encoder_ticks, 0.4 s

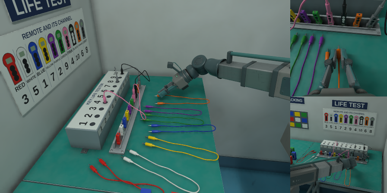R joints -49 82 81 81 48 -55 110, 429 637 43, -12 77 -62, 99 16 0, 10. Torso joints 579. Base. Camera -385 571 538, 83 15 -53, 16 -99 -4
1496,2983,81,81,2592,1425,3304,10,579,0,0,2048

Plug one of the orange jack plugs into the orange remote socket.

1431,3143,127,127,2241,1104,3485,0,579,0,0,2048
